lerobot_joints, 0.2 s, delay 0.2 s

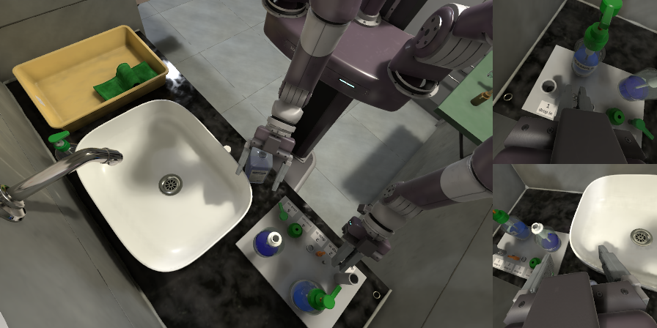R joints -39 32 43 104 25 -47 0, 447 32 927, 73 18 -66, 24 -97 0, 88. L joints 28 43 46 94 -25 -46 -2, 473 329 853, 69 2 -72, 3 -100 0, 13. Torso joints 779. Base. Camera 679 83 1476, -40 -16 -90, -59 79 13
{"right_j1.pos": -38.7, "right_j2.pos": 32.1, "right_j3.pos": 42.5, "right_j4.pos": 104.3, "right_j5.pos": 25.1, "right_j6.pos": -47.5, "right_j7.pos": -0.3, "right_grip.pos": 93, "left_j1.pos": 27.7, "left_j2.pos": 43.0, "left_j3.pos": 45.6, "left_j4.pos": 94.1, "left_j5.pos": -24.8, "left_j6.pos": -46.4, "left_j7.pos": -1.5, "left_grip.pos": 14, "t1.pos": 779.2, "forward.pos": 0.0, "left.pos": 0.0, "turn_left.pos": 0.0}

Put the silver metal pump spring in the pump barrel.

{"right_j1.pos": -38.7, "right_j2.pos": 32.1, "right_j3.pos": 42.5, "right_j4.pos": 104.3, "right_j5.pos": 25.1, "right_j6.pos": -47.4, "right_j7.pos": -0.3, "right_grip.pos": 93, "left_j1.pos": 14.3, "left_j2.pos": 31.0, "left_j3.pos": 44.0, "left_j4.pos": 102.3, "left_j5.pos": -13.4, "left_j6.pos": -41.3, "left_j7.pos": 1.1, "left_grip.pos": 10, "t1.pos": 779.2, "forward.pos": 0.0, "left.pos": 0.0, "turn_left.pos": 0.0}
